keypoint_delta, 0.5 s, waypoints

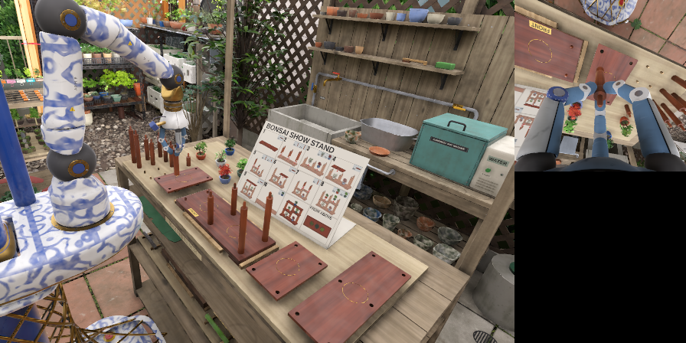R -250 448 982, 0 100 1, -52 0 86, 13, tips 0 -14 145, 12 7 146, -13 7 146. Base. Camera 640, 4 46 89, 100 -8 0

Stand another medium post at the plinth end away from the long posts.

R549503431492500509509501488t500512494i483489489m516491491 B500500500
